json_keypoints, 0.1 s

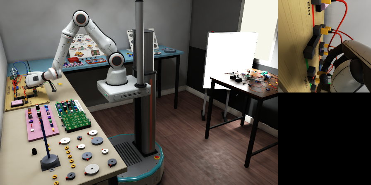R 622 -294 909, 5 -86 -51, 100 1 8, 0, tips 26 54 154, 31 77 157, 9 64 89, -14 61 79, -31 59 72. Base. Camera 621 1492 1516, -41 -82 -39, -89 45 -2
{"arm": {"points": [616.7, -190.8, 970.8, 612.5, -293.8, 908.6, 632.5, -293.7, 910.2], "thumb": [26.2, 53.6, 154.0], "index": [30.5, 77.0, 156.9], "middle": [8.9, 64.1, 89.2], "ring": [-14.1, 60.8, 79.4], "little": [-31.1, 59.3, 72.1]}, "base": [0.0, 0.0, 0.000]}

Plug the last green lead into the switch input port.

{"arm": {"points": [616.9, -189.9, 969.8, 613.8, -293.3, 908.1, 633.7, -292.9, 909.8], "thumb": [25.7, 63.6, 149.5], "index": [28.0, 66.0, 151.4], "middle": [8.9, 64.1, 87.7], "ring": [-14.7, 61.5, 78.8], "little": [-30.8, 59.8, 71.6]}}
